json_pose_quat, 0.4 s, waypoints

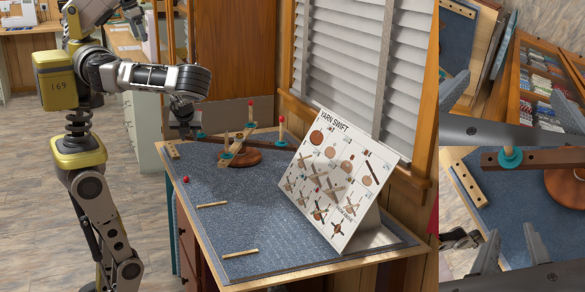R 346 -109 142, 27 45 -85, 86 -51 0, 33. L 324 340 437, 26 0 -97, 0 100 0, 110. Base. Camera -227 -1614 778, 38 84 -39, 90 -43 -2
{"right": {"position": [0.346, -0.109, 0.142], "rotation": [0.134, -0.835, -0.478, -0.236], "gripper": 0.033}, "left": {"position": [0.324, 0.340, 0.437], "rotation": [0.130, 0.000, 0.992, -0.001], "gripper": 0.110}, "base": [0.000, 0.000, 0.000]}

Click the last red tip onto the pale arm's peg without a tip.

{"right": {"position": [0.311, -0.166, 0.102], "rotation": [0.184, -0.706, -0.655, -0.197]}}
